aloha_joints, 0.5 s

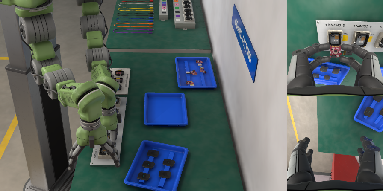R joints 40 15 73 31 105 164 37, 465 -519 988, 0 0 -100, 87 49 0, 126, tips 18 -74 147, 18 74 147, -18 74 147, -18 -74 147. L joints -57 50 -1 56 130 134 117, 405 -291 869, 1 1 -100, -35 94 1, 24, tips 18 20 130, 18 -19 130, -18 -19 131, -18 20 131. Torso joints 677. Base. Camera 973 -1352 1883, -31 77 -55, 93 37 0
[-0.988, 0.880, -0.019, 0.985, 2.263, 2.340, 2.045, 0.19, 0.018, 0.020, 0.130, 0.018, -0.019, 0.130, -0.018, -0.019, 0.131, -0.018, 0.020, 0.131, 0.691, 0.256, 1.274, 0.533, 1.837, 2.866, 0.640, 1.00, 0.018, -0.074, 0.147, 0.018, 0.074, 0.147, -0.018, 0.074, 0.147, -0.018, -0.074, 0.147, 0.677, 0.000, 0.000, 0.000]

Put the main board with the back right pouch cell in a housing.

[-0.988, 0.892, -0.026, 0.974, 2.288, 2.319, 2.069, 0.07, 0.018, 0.016, 0.128, 0.018, -0.012, 0.127, -0.018, -0.011, 0.126, -0.018, 0.011, 0.126, 0.692, 0.258, 1.270, 0.533, 1.838, 2.865, 0.640, 1.00, 0.018, -0.074, 0.147, 0.018, 0.074, 0.147, -0.018, 0.074, 0.147, -0.018, -0.074, 0.147, 0.677, 0.000, 0.000, 0.000]
